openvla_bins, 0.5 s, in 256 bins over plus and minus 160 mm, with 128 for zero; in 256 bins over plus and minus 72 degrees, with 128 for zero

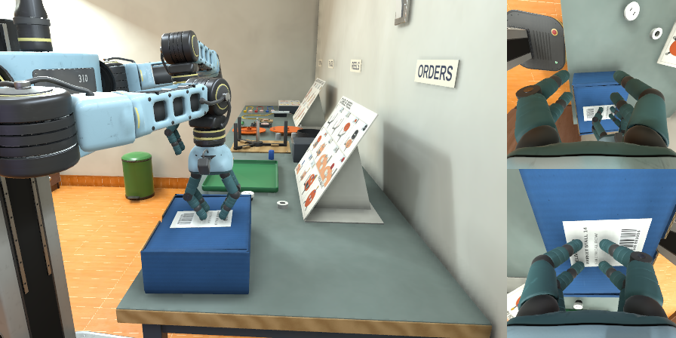R -79 80 710, 2 96 29, -100 2 2, 22, tips 19 -20 131, 19 19 131, -19 19 131, -19 -19 131. L -137 -55 847, 10 95 29, 99 -9 -5, 60, tips 19 38 131, 19 -38 131, -19 -38 131, -19 38 131. Base. Camera 379, 1 -96 -29

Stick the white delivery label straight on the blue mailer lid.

99 133 130 128 128 128 50 128 128 128 128 128 128 128 128 128 128 128 128 128 128 128 128 128 128 137 128 128 128 128 128 128 128 128 128 128 128 128 128 128 128
